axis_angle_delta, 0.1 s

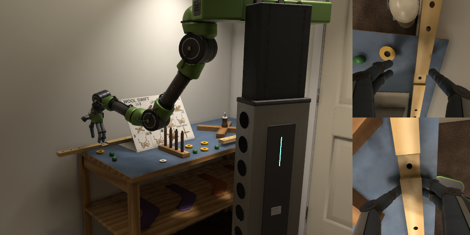R 514 -291 828, 1 -2 -100, -94 -34 0, 33, tips 0 -25 144, 12 26 147, -12 26 146. L 609 568 870, 4 1 -100, 94 34 4, 74, tips 0 45 145, 12 -46 147, -12 -45 147. Base. Camera -1122 770 1351, 91 -35 -21, -35 -94 0

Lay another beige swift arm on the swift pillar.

right position: 0.7 0.1 3.8; rotation: -0.83 -0.27 0.49 4.2; gripper: 1.9; thumb: 0.0 3.3 -1.6; index: 0.0 -2.8 -1.0; middle: 0.0 -2.7 -1.0
left position: 1.4 -1.0 -2.4; rotation: 0.02 0.95 0.32 2.6; gripper: 7.4; thumb: 0.0 0.1 0.0; index: 0.0 0.0 0.0; middle: 0.0 -0.1 0.0
base: 0.0 0.0 0.0
